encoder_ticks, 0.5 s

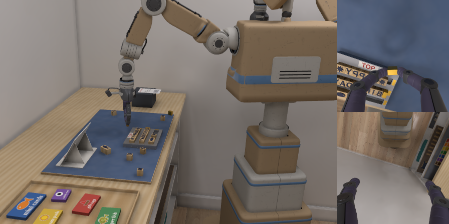R joints 149 -13 -119 77 -59 65 92, 346 -12 351, 0 0 -100, 0 100 0, 126, tips 0 -74 146, 0 74 147. L joints 5 126 -88 109 -6 16 -83, 38 642 67, 0 1 -100, 99 13 0, 15, tips 0 16 146, 0 -16 146. Torso joints 493. Base. Camera -1377 659 629, 93 -13 -35, -13 -99 2
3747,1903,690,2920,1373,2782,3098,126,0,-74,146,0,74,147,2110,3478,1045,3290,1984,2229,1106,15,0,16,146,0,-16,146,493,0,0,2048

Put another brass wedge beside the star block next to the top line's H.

3747,1902,689,2919,1373,2782,3098,126,0,-74,146,0,74,147,2208,3508,1027,3398,1901,2154,1696,0,0,8,143,0,-4,142,493,0,0,2048
